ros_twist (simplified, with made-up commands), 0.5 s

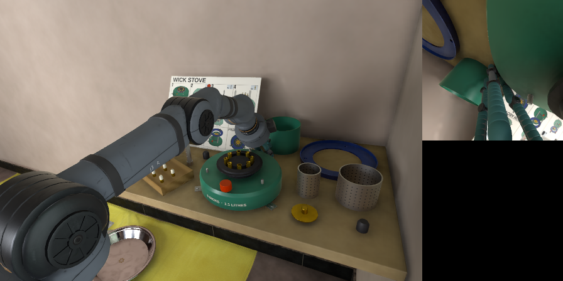R 915 -39 33, 62 -10 -78, -77 13 -63, 30. Base. Camera 118 -268 523, 77 44 -46, 45 -89 -11

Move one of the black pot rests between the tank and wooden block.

twist: {linear: {x: -0.001, y: 0.002, z: 0.041}, angular: {x: -0.02, y: 0.00, z: 0.03}}
gripper: {position: 0.022}
cmd_vel: {linear: {x: 0.000, y: 0.000}, angular: {z: 0.000}}
